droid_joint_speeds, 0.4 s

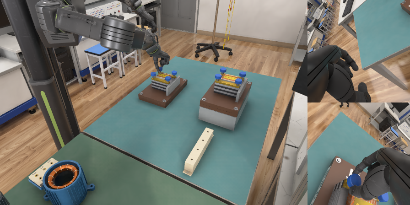R joints 88 45 -113 116 45 -41 54, 476 -82 110, 0 0 -100, 77 64 0, 9, tips 10 24 105, 19 54 106, 6 37 59, -8 34 54, -18 34 49. L joints 102 82 -115 125 65 -44 30, 453 289 181, 0 0 -100, -93 38 0, 16, tips 14 -20 90, 14 -59 92, 5 -36 62, -8 -34 55, -18 -33 50. Torso joints 739. Base. Camera 354 -1074 617, 7 81 -58, 99 -11 -3

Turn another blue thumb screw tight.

[0.00, 0.00, 0.00, 0.00, 0.00, 0.00, 0.00, 0.88, -0.007, -0.055, 0.015, -0.012, 0.057, 0.020, 0.000, 0.000, 0.000, 0.000, 0.000, 0.000, 0.000, 0.000, 0.000, 0.00, 0.00, 0.00, 0.00, 0.00, 0.00, 0.00, 0.81, 0.000, 0.000, 0.000, 0.000, 0.000, 0.000, 0.000, 0.000, 0.000, 0.000, 0.000, 0.000, 0.000, 0.000, 0.000, 0.000, 0.000, 0.000, 0.000]
